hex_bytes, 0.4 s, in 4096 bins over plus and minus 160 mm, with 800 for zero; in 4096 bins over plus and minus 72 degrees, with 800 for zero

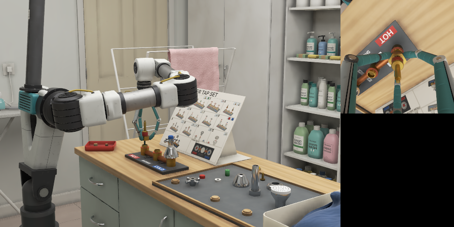R -110 461 1953, 0 100 0, 59 0 81, 29, tips 0 -20 199, 18 10 199, -18 11 199. Base. Camera 1430, 0 18 98, 100 1 0

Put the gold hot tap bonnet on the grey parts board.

53D6EA5C17FA7FE8D3EB3800800800800800800800800800800800800
